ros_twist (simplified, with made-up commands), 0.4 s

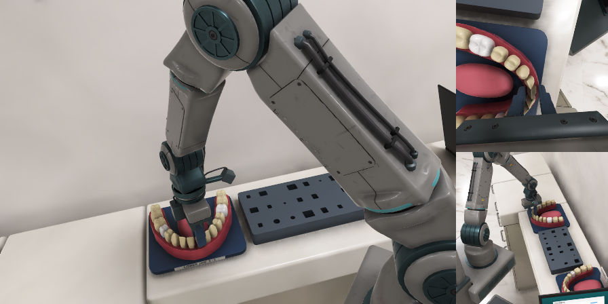R 507 -1 71, 1 1 -100, -85 52 0, 23. Base. Camera 77 379 627, 54 -66 -52, -81 -58 -11

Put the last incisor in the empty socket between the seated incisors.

twist: {linear: {x: -0.002, y: -0.001, z: 0.099}, angular: {x: -0.01, y: 0.00, z: 0.44}}
gripper: {position: 0.023}
cmd_vel: {linear: {x: 0.000, y: 0.000}, angular: {z: 0.000}}
